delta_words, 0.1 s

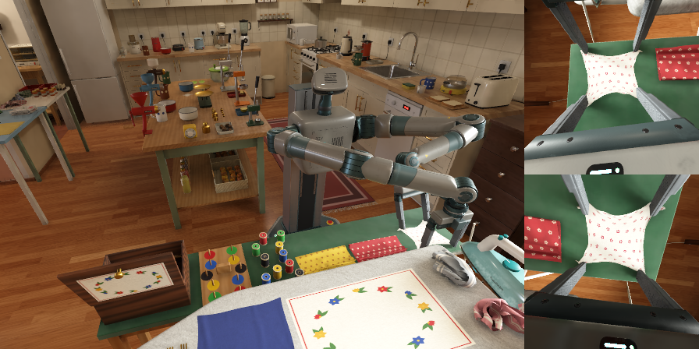R 639 820 757, 0 100 0, 98 0 22, 121. L 606 816 884, 15 90 -42, -94 0 -34, 115. Base. Camera 1633, -2 54 84, 100 3 0

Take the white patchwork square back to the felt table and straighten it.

R right 1 down 7 near 2 tipaway 0 open 1 L left 1 down 11 away 7 tipaway 2 ccw 1 tipleft 1 close 1 B500500500
